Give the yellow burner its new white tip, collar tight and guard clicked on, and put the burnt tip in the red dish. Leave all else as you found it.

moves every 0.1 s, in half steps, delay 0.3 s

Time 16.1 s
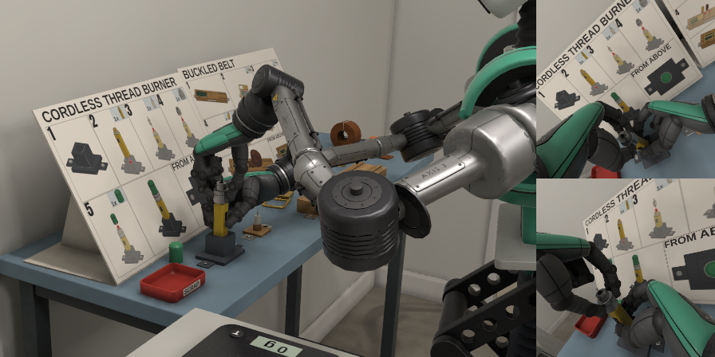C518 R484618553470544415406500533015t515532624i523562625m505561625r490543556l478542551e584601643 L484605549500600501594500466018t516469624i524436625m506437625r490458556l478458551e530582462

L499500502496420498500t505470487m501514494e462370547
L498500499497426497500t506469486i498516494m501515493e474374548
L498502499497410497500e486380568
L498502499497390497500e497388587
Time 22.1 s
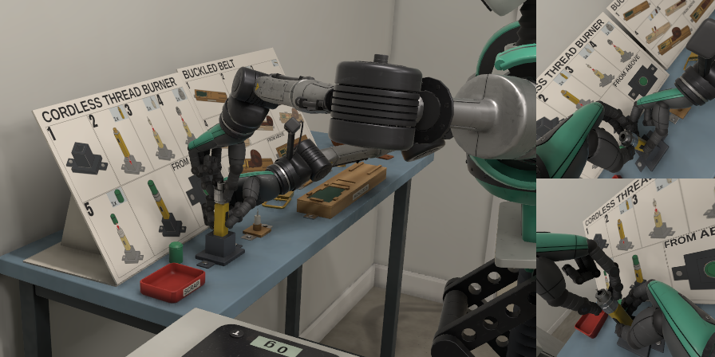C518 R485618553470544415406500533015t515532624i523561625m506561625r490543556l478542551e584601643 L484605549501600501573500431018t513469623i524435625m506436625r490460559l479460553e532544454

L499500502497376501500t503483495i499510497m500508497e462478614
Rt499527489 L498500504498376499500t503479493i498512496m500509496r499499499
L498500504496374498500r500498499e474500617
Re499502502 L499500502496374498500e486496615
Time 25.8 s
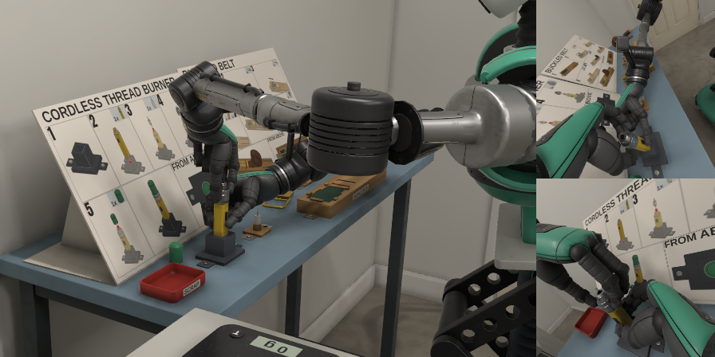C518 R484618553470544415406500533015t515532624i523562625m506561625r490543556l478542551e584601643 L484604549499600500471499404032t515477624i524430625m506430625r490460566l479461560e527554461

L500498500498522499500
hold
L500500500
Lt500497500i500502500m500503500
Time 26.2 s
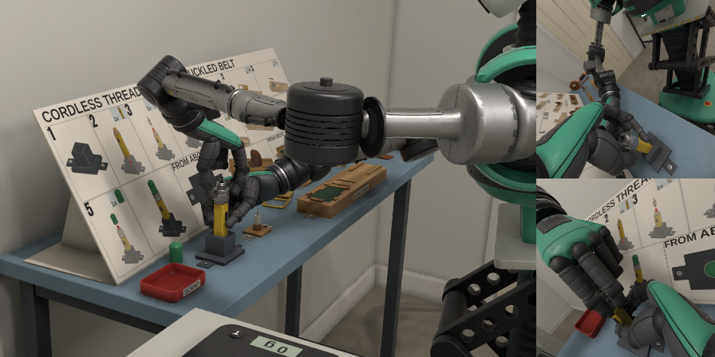C518 R484618553470544415406500533015t515532624i523562625m506561625r490543556l478542551e584601643 L484604550500600501424500435032t515477624i524430625m506430625r490460566l479461560e520556477

L499500502499498502500t500496500i500503500m500504500
L500500500499494502500i500503500m500504500
L500500500500492500500t500497500i500503500m500504500
L500500500500490500500t500497500i500503500m500503500
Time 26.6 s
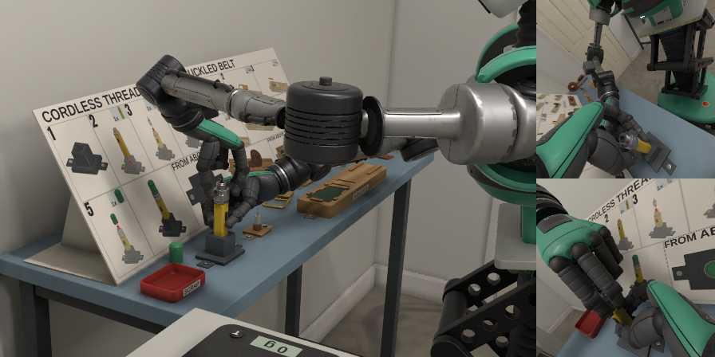C518 R484618553470544415406500533015t515532624i523562625m506561625r490543556l478542551e584601643 L484604550500600500423500436029t515475624i524431625m506431625r490460566l479461560e520556478

L500500500500484500500t500499500i500503500
L501500498500466500500t501491497i499503499m500504498r500500499l500500499
L501500498500428500500t503476492i498510497m500511495r500500497l500500497
L501500498500396500500t505464484i497516494m499517492e538484405
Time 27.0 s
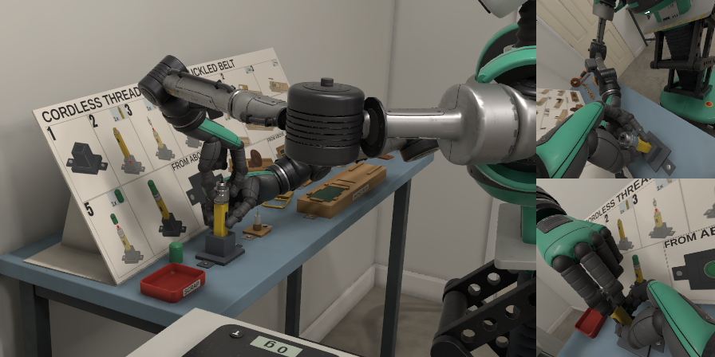C518 R484618553470544415406500533015t515532624i523562625m506561625r490543556l478542551e584601643 L484605550500600500428500431022t515472624i524435625m506435625r490460566l479461560e520556477

L503498499502386501500i498516494r500500497
L503498499503390499500t505466485i498517494m499517492r500500497l501499498e539470430
L502498501503398499500t504469487m500517493l501499498
L504498502502406501500t504472488i498515495m501515494r500500497l501499498
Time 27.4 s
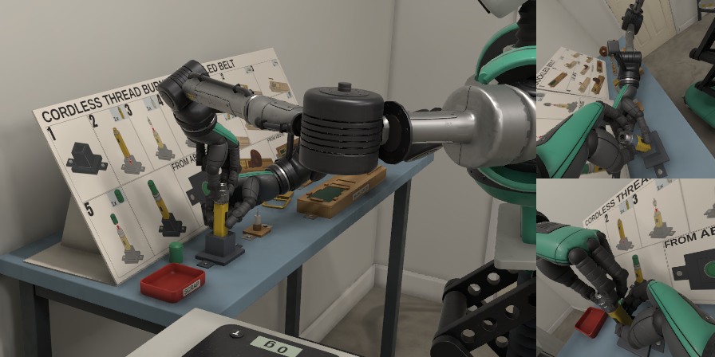C518 R484618553470544415406500533015t515532624i523562625m506561625r490543556l478542551e584601643 L484605549500600499475499403018t514469623i523436624m505437624r490460563l479461557e525555465

L504498502502410501500t504475490i498512496m501513495r500500497l500500498e514468486
L504498502500412500500t503480493i498509497m501510496l500500498
L501500503500412500500t503483495i498507498m500509497r500499497l500500498e495466517
L501500503497406501500t503488497i498506499m500507498l500499498
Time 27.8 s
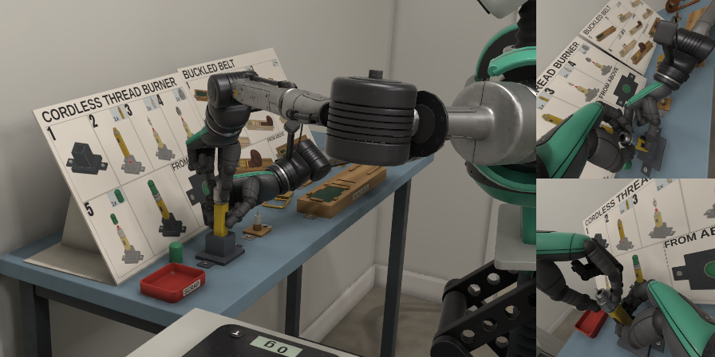C518 R484618553470544415406500533015t515532624i523562625m506561625r490543556l478542551e584601643 L484605549500600500544500410017t514469623i524436624m506437625r490460560l479460555e531549454

L502500501497396501500t503489497i499505499e474464559
L501500503498384499500t503490497r499499499l500499499
L499500502498378499500
L499500502497376501500t502488497i499507498m499508497r500499499e463484612
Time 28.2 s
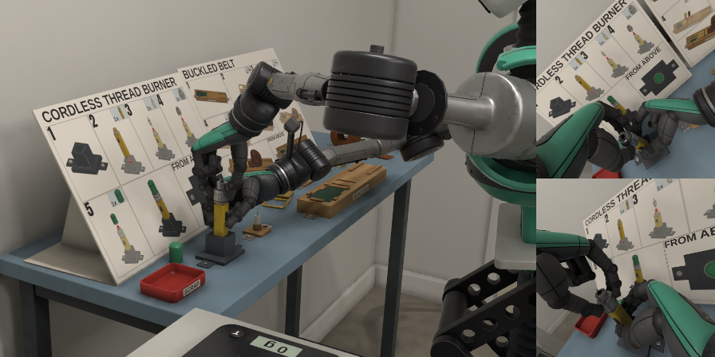C518 R485618553470544415406500533015t515532624i523562625m506561625r490543556l478542551e584601643 L484604549501600500593499464019t514470624i524435625m506436625r490459557l479459552e530541459

L499500502497374501500t502486496r500499499
L499500502496374500500t502484496i498508498m500508497e476500618
Re498502499 L499500502496374498500t502484495i498507498e490488615
L499500502496376498500t502483495i498508498m500509497e504474612
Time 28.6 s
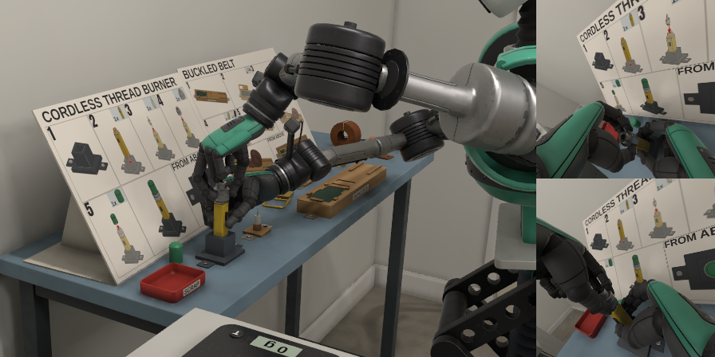C518 R484618553470544415406500533015t515532624i523562625m506561625r490543556l478542551e584601643 L484604550500600501592499539019t515470624i524436625m506437625r490458556l478458551e524539474

L500500500496374498500t502484495i499508498e513476602
L500498500498388499500e510494577
L499498502498434499500t502485496i499507498m500508497r500499500
Lt502486496m500507497
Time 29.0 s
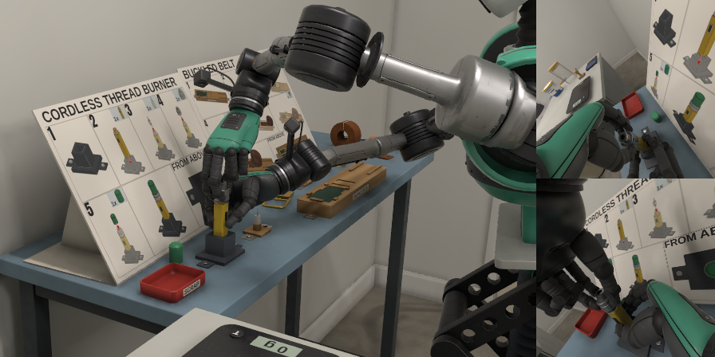C518 R484618553470544415406500533015t515532624i523562625m506561625r490543556l478542551e584601643 L484604550500600501528500596019t515470624i523436625m506437625r490458556l478458551e522536496

L500500500500498500500t502487496i499506498
Lt501488497
Rt500526490i499486495 Lm500506498
Lt501492498i499504499m500504498
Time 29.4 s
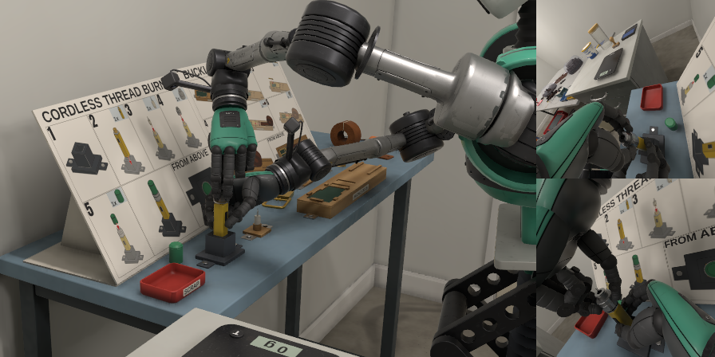C518 R484618553470544415406500533015t515532624i523562625m506561625r490543556l478542551e584601643 L484604550500600500488500599019t515470624i524436625m506437625r490457556l478458551e523536507

L500498500500504500500t500498500i500501500m500501500
L500498500500520500500t500501500i500499500m500499500
L500500500500560500500t500501500i500499500m500499500e505474476
Rt499525490i497487495m499487494 L500500500500596500500t500502500i500498500m500498500
L501498498500612500500t500502500i500498500m500498500
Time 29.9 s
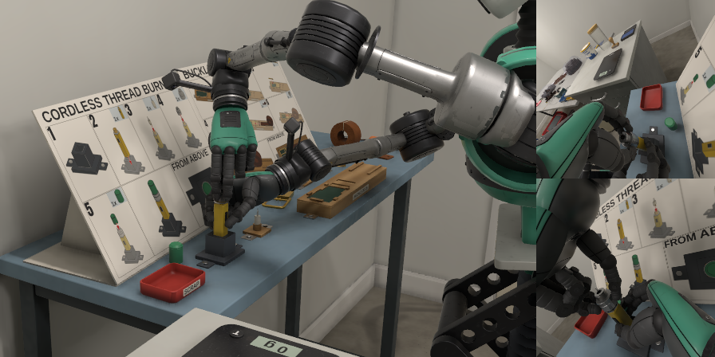C518 R484618553470544415406500533015t515532624i524561625m506561625r490543556l478542551e584601643 L484604550500600500490500600021t515471624i524435625m506436625r490457556l478458551e523536506

L501500498500614500500t500504500i500496500m500496500e511468425
L501500498500614500500i500498500m500496500r500501501l500500501
Rt500527489i498486495m500486494 L503500499500614500500i500498500r500502503l500501501e518484404
L503500499503614499500r500501503l501502505
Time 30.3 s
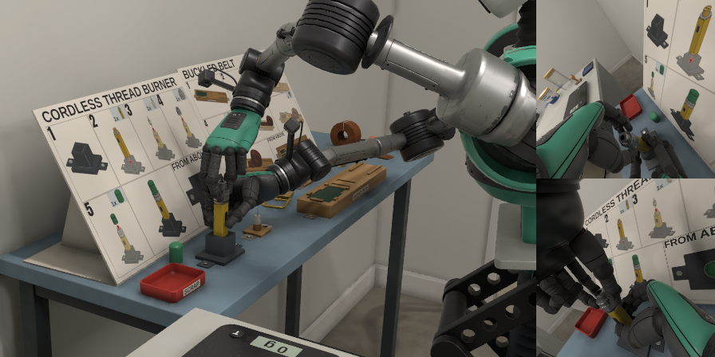C518 R484618553470544415406500533015t515532624i523562625m506561625r490543556l478542551e584601643 L484604550500600500554500584025t515473624i524433625m506434625r490457556l478458551e524530498

L503500499503614499500r500502506l500501503e524512393
L501500498502614501500r500501505l501502504e523538391
L499498497502610501500r500500504l501502503
Rt499526490 L497498497502600501500r500500502l501501503
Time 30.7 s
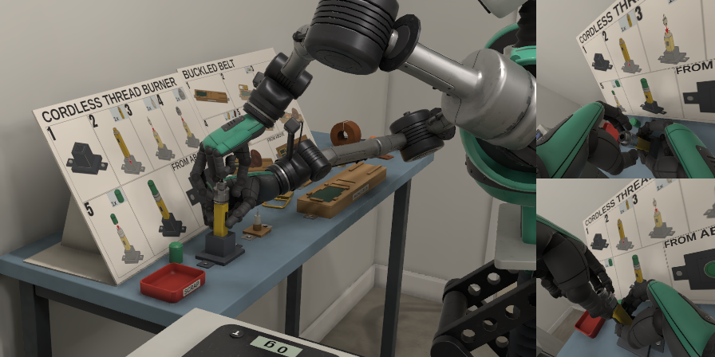C518 R484618553470544415406500533015t515532624i523562625m506561625r490543556l478542551e584601643 L484604550501600500598500518031t515476624i524430625m506430626r490458559l479460554e527527479

L497500497503592499500r500500502
L496500498503586499500r500500502
L496500500503582499500r500500502l500500501
L496500500503582499500e492552488
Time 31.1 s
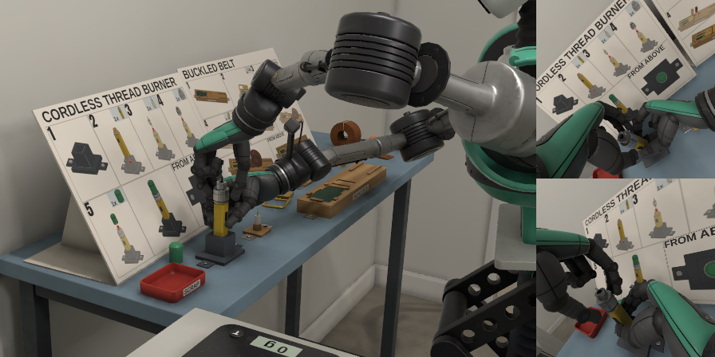C518 R484618553470544415406500533015t515532624i523562625m507561625r490543556l478542551e584601643 L484604550500600499583500445031t515477624i524430625m506430626r490459564l479462558e532534460

Rt499525490i499487495m499487494 L496500498501586498500e482576501
L496500498501590498500e474584517
L498500499501596498500
L500502500501606498500
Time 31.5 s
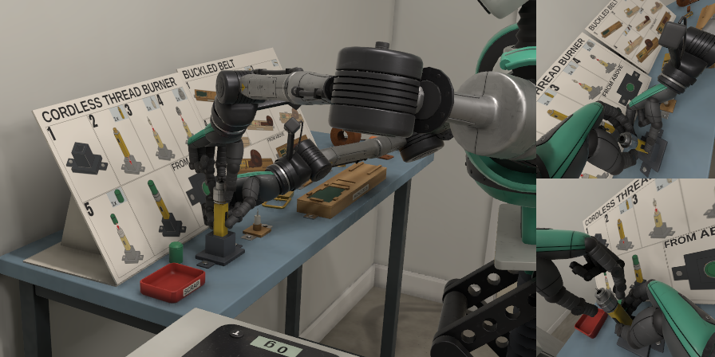C518 R484618553470544415406500533015t515532624i523562625m507561625r490543556l478542551e584601643 L484604550499600499537500407031t515477624i524430625m506430626r490460566l479461559e532542455

L499500502501612498500
L499502502501616498500e457512606
L499500502501596498500
L501498503499552497500
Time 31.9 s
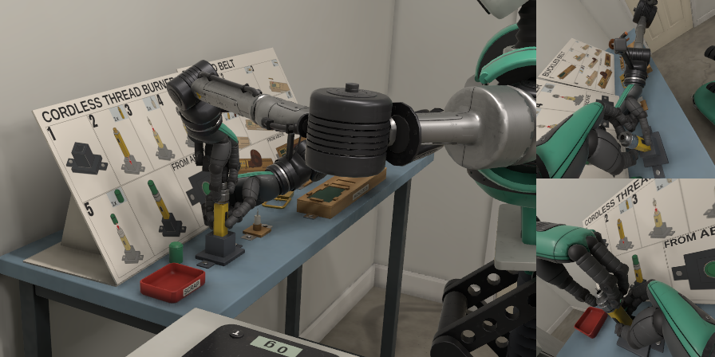C518 R484618553470544415406500533015t515532624i524562625m506561625r490543556l478542551e584601643 L484604549499600500458499409031t515477624i524430625m506430626r490460566l479462559e524556466

hold
L501500498
hold
Lt500495500i500505500m500505500
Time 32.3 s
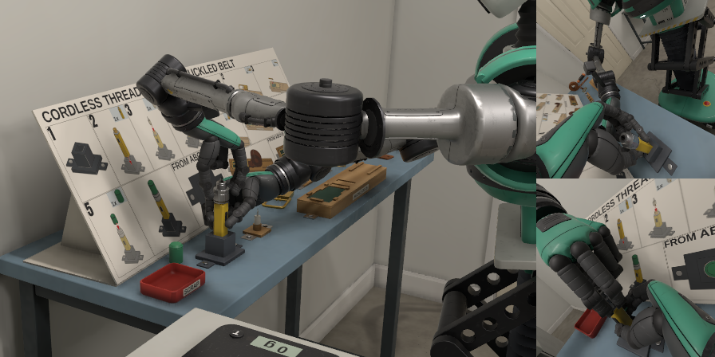C518 R484618553470544415406500533015t515532624i524562625m506561625r490543556l478542551e584601643 L484604550500600501423501436031t515477624i524430625m506430626r490460566l479462559e520557478

L500500500500498500500
L500500500500494500500t500495500i500505500m500506500
L500500500500492500500i499501499m500501499
L500500500500488500500t501485496i499506498m500506497r500500498l500499499
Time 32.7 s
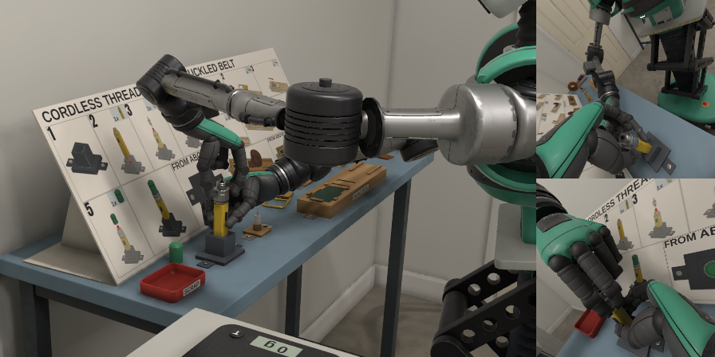C518 R484618553470544415406500533015t515532624i524562625m506561625r490543556l478542551e584601643 L484604550500600500423500436027t515474624i524433625m506432626r490460566l479461559e520557478

L501500498500482500500t503472489i498512496m499512494r500500497l501500498
L501498498500460500500t504469487i498514496m499514494l501500497
L500498500500420500500t504470487i498515495m499515494r500500497l501499497e526490424
Rt500526490 L503498499500392500500t504472488r500500497l501500497
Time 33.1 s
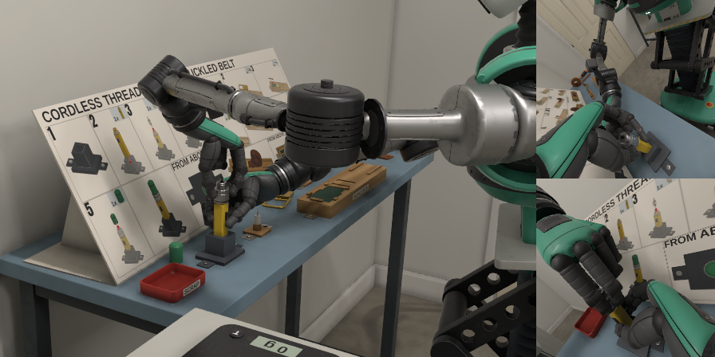C518 R484618553470544415406500533015t515532624i524562625m506561625r490543556l478542551e584601643 L484604550500600500428500430020t514471624i524436625m506435625r490459565l479461559e520557477

L503498499502386501500t503474490i498514495m500513495l500500498
L502498501502392501500t503477491i497513496m500512495r500500497l500500498
L502498501502400501500t503480493i497511497m501510496l500500498e533468451
L504498502502406501500t503482494i498509498m501508497r500500497l500499498
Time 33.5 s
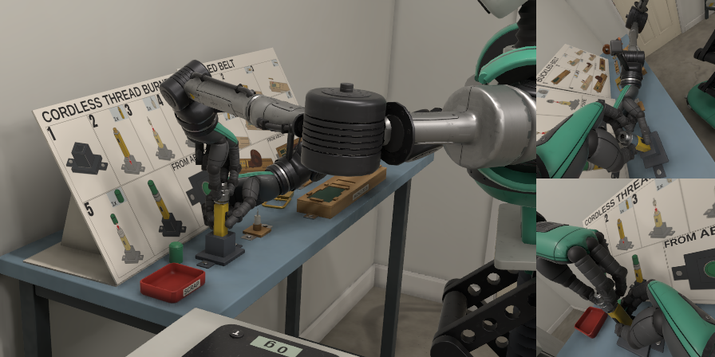C518 R484618553470544415406500533015t515532624i524562625m506561625r490543556l478542551e584601643 L484604549500600499478499402018t515469623i525436625m505436624r490460561l479461555e525555464

L502500501500410500500t502485496i498509498l500499498
L502500501500410500500t502486496i499508498m500507498r499499498
L502500501500408500500t502487496i499507498l500499499
L502500501497402501500t502488496m499506498
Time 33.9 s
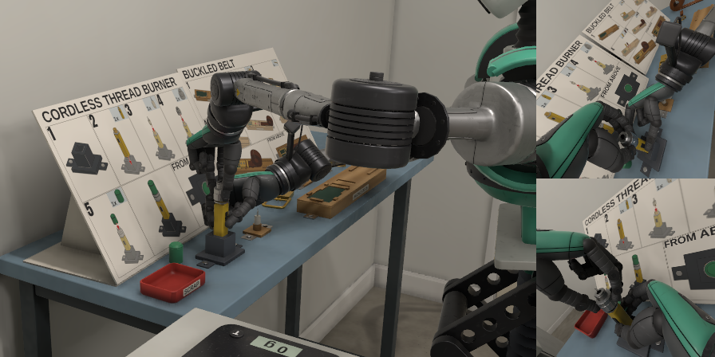C518 R484618553470544415406500533015t516532624i524562625m506561625r490543556l478542551e584601643 L484604549500600500547500412019t515470624i524436625m506436625r491460558l479460553e532550453

L502500501498390499500r500499499l500499499
L499500502498382499500t503488497
L499500502497376501500t503484495i498509497m500508497r500499499e457482606
L499500502496374500500t503482495i498510497m500509497r500498499
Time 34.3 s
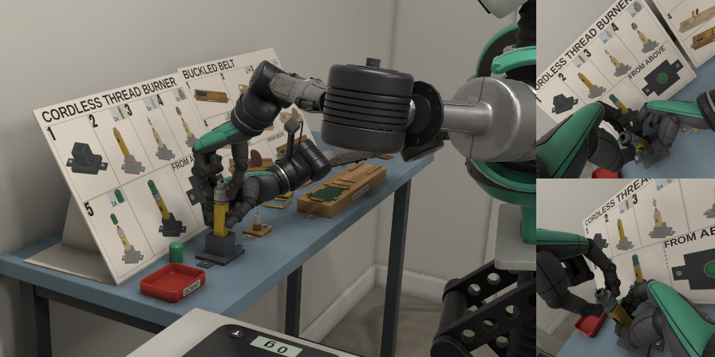C518 R484618553470544415406500533015t516532624i524561625m506561625r490543556l478542551e584601643 L484604550501600500592500460020t514470624i524436625m506435625r490459557l478459551e530547456

L499500502496374500500t503481494e469494619
L501500503496376498500t503480494e483478616
L502500501496376498500t503481494e499448618
Re502496501 L500500500496374498500t502482494e515440618
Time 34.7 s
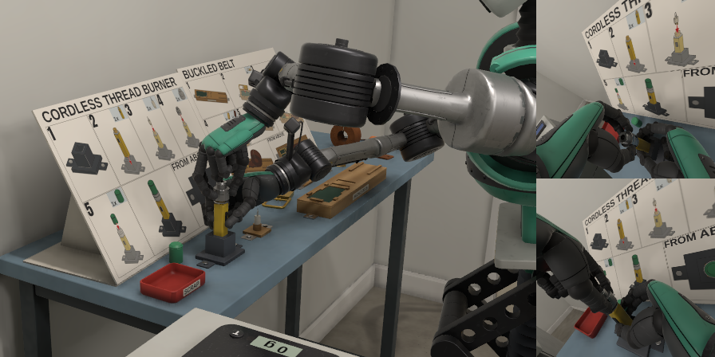C518 R484618553470544415406500533015t516532624i524562625m506561625r490543556l478542551e584601643 L484604550500600501589499545019t515470624i524436625m506436625r490457556l478459551e523544474

L498498499498374499500m500508497e513470600
L497498501498402499500t502484495i498509497m500507497
L498498499500450500500
L501500498500486500500
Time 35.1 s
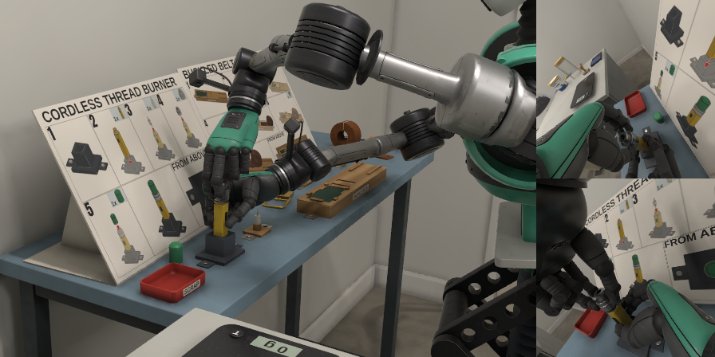C518 R484618553470544415406500533015t516532624i524562625m506561625r490543556l478542551e584600643 L484604550500600500521500598019t515470624i524436625m506436625r490457556l478459551e522536498

hold
Lt502482494
L500500500500502500500t501491498i499505499m500504499
L500498500500506500500t499500500i500501500m500501500
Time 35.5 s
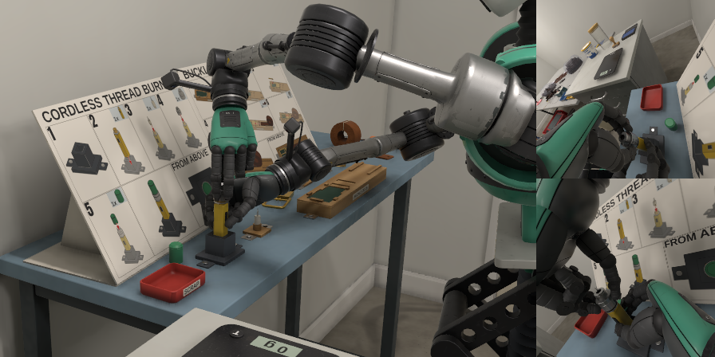C518 R484618553470544415406500533015t516532624i524562625m506561625r490543556l478542551e584601643 L484604550500600500488500599019t515470624i523436625m506437625r490457556l478459551e522537506

L500498500500532500500t500501500i500499500m500499500
L500500500500572500500t500501500i500498500m500498500e506470470
L500500500500602500500t500502500i500498500m500497500
L501498498500612500500t500503500i500497500m500497500e510464433
L501498498500614500500t500504500m500497500
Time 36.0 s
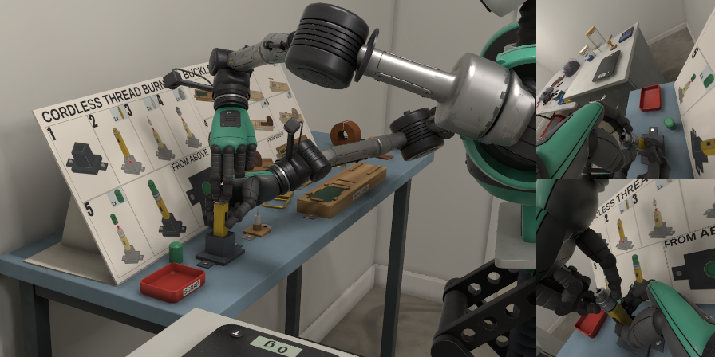C518 R484618553470544415406500533015t516532624i524562625m506561625r490543556l478542551e584601643 L484604550500600500497500600022t515472624i523435625m506436625r490457556l478459551e522536505

L503500499500614500500m500497500r500501502l500501501e517474410
Ri497486495m499486493 L503500499501614498500i500499500r500502506l500502505
L503500499501614498500i500499500r500502504l500501504
L501500498502614501500i500499500r500502506l501501506e525518391
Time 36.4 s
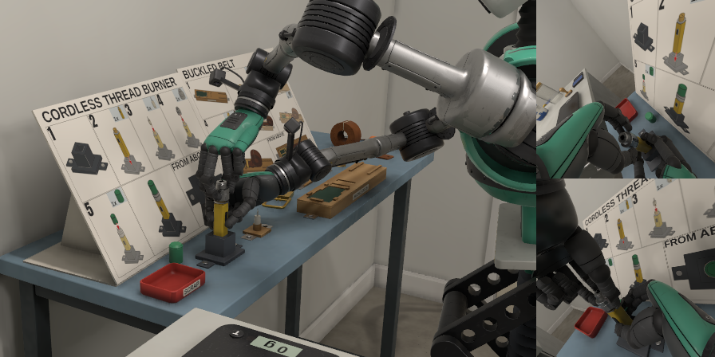C518 R484618553470544415406500533015t516532624i524562625m506561625r490543556l478542551e584601643 L484604550500600500567500574028t515475624i523432625m506432625r490457556l478459551e524529492

Rt500527489 L499500497502614501500r500501505
L501498498502608501500r500501505l501501504e528528414
L499500497503598499500r500500502l500500502
L498500499503590499500r500500501
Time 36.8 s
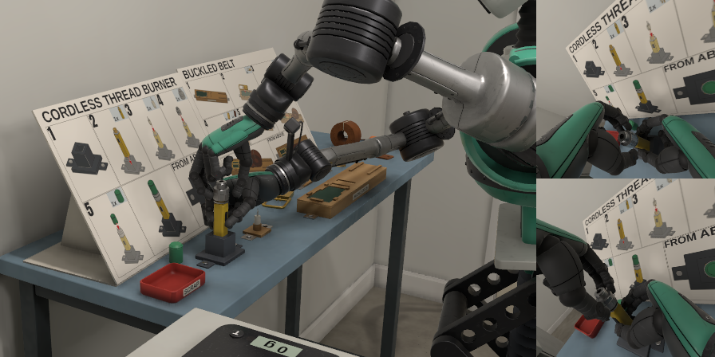C518 R484618553470544415406500533015t516532624i524562625m506561625r490543556l478542551e584601643 L484604550500600499600500502031t515476624i523430625m506430625r490459561l478460555e528529471

L496500498503584499500
L496498500503582499500e498548478
Re500500500 L496498500503582499500e487568488
L496500498503586499500e479582504
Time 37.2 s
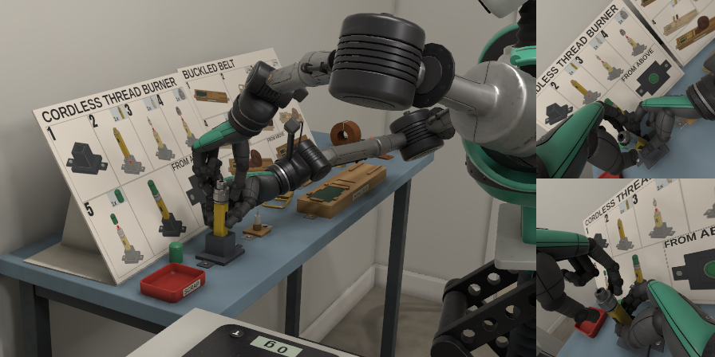C518 R484618553470544415406500533015t516532624i524562625m506561625r490543556l478542551e584601643 L485604550500600499576499435031t515477624i523430625m506430625r490460566l479461559e533535457

L494500498501592498500
L496502498501600498500
L497500501501608498500m501500500
L499502502501614498500
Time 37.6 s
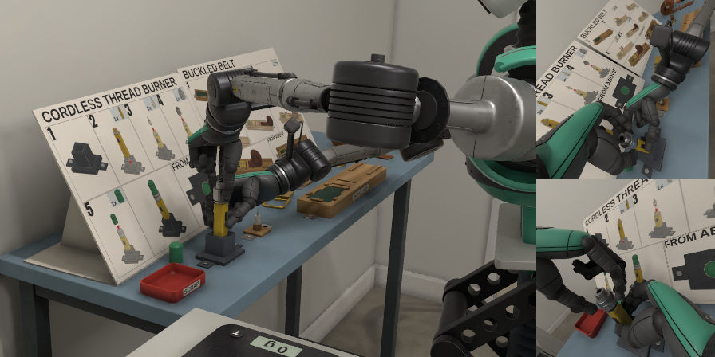C518 R484618553470544415406500533015t516532624i524562625m506561625r490543556l478542551e584601643 L484604550499600499525499403031t515477624i523430625m506430625r490460566l478461559e531547455

L499500502500614500500
L501500503500584500500
L501498503498540499500
hold
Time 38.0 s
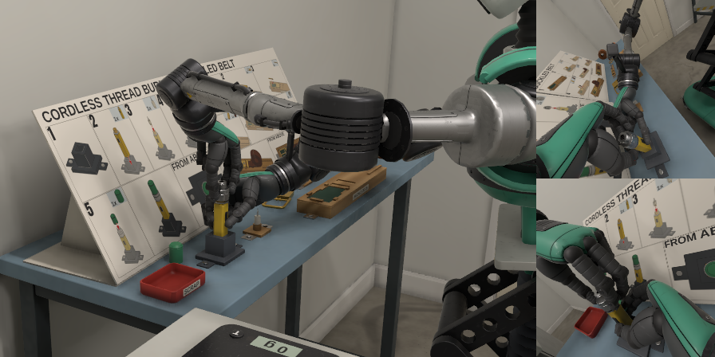C518 R484618553470544415406500533015t516532624i524562625m506561625r490543556l478542551e584601643 L484604549500600500452500412031t515477624i523430625m506430625r490460566l478461559e523555468

L501500498498500499500
hold
L500500500
Lt500496500i500503500m500504500
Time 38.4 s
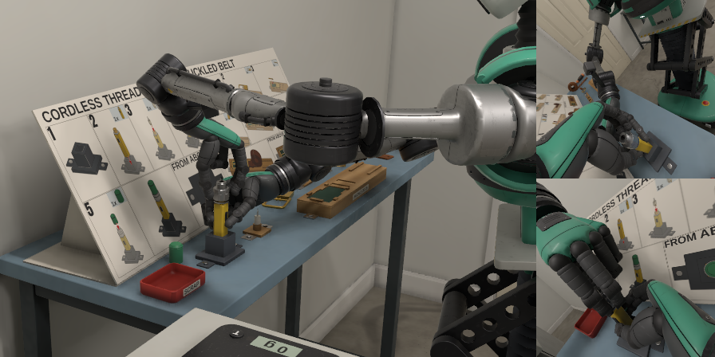C518 R484618553470544415406500533015t516532624i524562625m506561625r490543556l478542551e584601643 L484604550500600500423500436031t515477624i523430625m507430625r490460566l478461559e520556478

L500498500500498500500t500495500i500504500m500505500
L500500500500494500500i500504500
L500500500500492500500t500496500i500504500m500503500
L500500500500490500500t501490498i500504499m499504499e505492489
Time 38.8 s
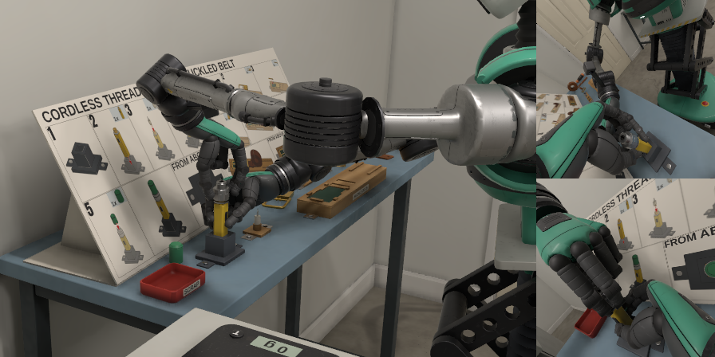C518 R484618553470544415406500533015t516532624i524562625m506561625r490543556l478542551e584601643 L484604550500600500423500436028t515475624i523432625m507432625r490460566l478461559e520556478

L500500500500484500500t502475491i499511496m499511495r500500497l500500498
L500500500500466500500t504465484i498516494m499516492l501500497
L501500498500428500500t503470487i498514495m499515493r500500497
L503498499500398500500t504471488i497514495r500500497l501499497e535490408
